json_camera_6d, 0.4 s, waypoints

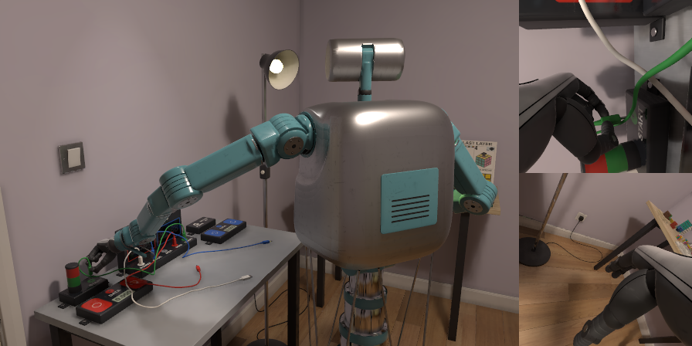R 509 270 1709, 1 97 23, -38 -21 90, 96, tips 15 -12 123, 21 106 124, 4 106 125. L -535 304 1294, -60 75 -28, 65 26 -72, 1, tips 16 -35 106, 19 -57 109, 7 -45 62. Base. Camera 657, -1 -97 -23
{"right": {"position": [0.509, 0.270, 1.709], "rotation": [-0.924, 0.102, -0.369, -0.382, -0.210, 0.900], "gripper": 0.096, "thumb": [0.015, -0.012, 0.123], "index": [0.021, 0.106, 0.124], "middle": [0.004, 0.106, 0.125]}, "left": {"position": [-0.535, 0.304, 1.294], "rotation": [0.463, 0.614, 0.639, 0.648, 0.257, -0.717], "gripper": 0.001, "thumb": [0.016, -0.035, 0.106], "index": [0.019, -0.057, 0.109], "middle": [0.007, -0.045, 0.062]}, "base": [0.000, 0.000, 0.000]}

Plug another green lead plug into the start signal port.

{"right": {"position": [0.509, 0.271, 1.709], "rotation": [-0.924, 0.102, -0.368, -0.382, -0.210, 0.900], "gripper": 0.096, "thumb": [0.015, -0.012, 0.123], "index": [0.021, 0.106, 0.124], "middle": [0.004, 0.106, 0.125]}, "left": {"position": [-0.534, 0.312, 1.294], "rotation": [0.463, 0.615, 0.639, 0.649, 0.256, -0.717], "gripper": 0.001, "thumb": [0.020, -0.059, 0.090], "index": [0.024, -0.034, 0.089], "middle": [0.007, -0.045, 0.062]}, "base": [0.000, 0.000, 0.000]}
